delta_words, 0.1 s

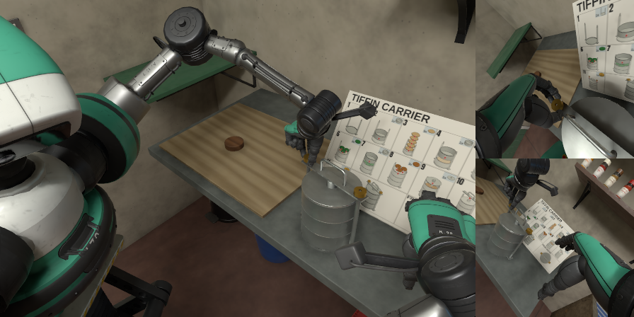R 222 429 320, 14 92 36, 34 -39 86, 96, tips 15 -12 123, 21 106 124, 4 106 125, -13 107 122, -28 104 102. L 125 499 645, 0 100 4, 10 4 -99, 19, tips 14 -29 124, 24 -64 125, 6 -63 124, -10 -40 64, -21 -39 58. Base. Camera 706, -6 60 80, 99 10 0

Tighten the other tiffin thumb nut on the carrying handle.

R left 1 up 1t500500500i500500500r500500500 L left 1 up 1 cw 3 close 16t503478493i498511496m500507497r500500497l501500498 B500500500
